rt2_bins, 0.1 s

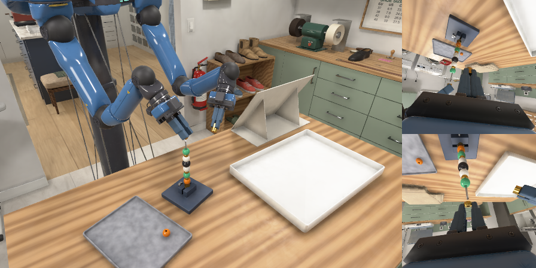R 652 -126 273, 67 15 -73, -22 98 0, 16. L 653 26 242, 27 -69 -67, 93 36 0, 5. Base. Camera 1186 -654 730, -57 64 -52, 75 66 0

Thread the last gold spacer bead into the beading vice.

0 128 128 127 128 128 128 230 128 128 128 128 128 128 255 128 128 128
